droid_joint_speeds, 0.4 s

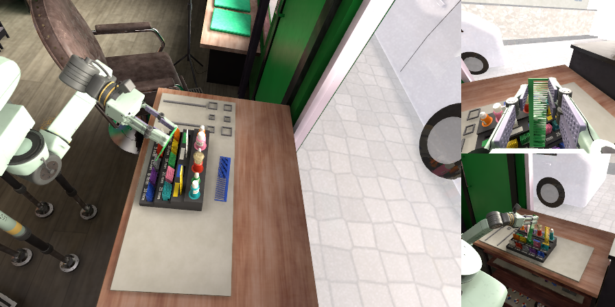R joints -72 102 31 120 91 77 -41, 664 -4 258, 89 -32 -33, -34 -94 0, 35. Torso joints 424. Base. Camera 767 -429 798, 11 57 -81, 99 4 16

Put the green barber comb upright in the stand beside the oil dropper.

[-0.34, -0.43, 0.22, 0.38, 1.00, -0.27, -0.28, 0.77, 0.001, 0.000, 0.000, 0.000]
